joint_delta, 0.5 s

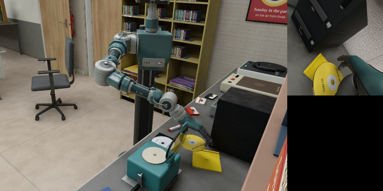R joints 77 16 -98 81 80 -30 -13, 566 168 91, 18 12 -98, 21 97 15, 96, tips 16 -23 117, 23 121 117, 4 97 126, -14 121 116, -28 113 96. Torso joints 720. Camera 1346 -143 662, -91 8 -41, 7 100 5

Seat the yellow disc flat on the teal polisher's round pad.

R491665563720194414882500t499502501i500500500m500490500r500500500l500500500
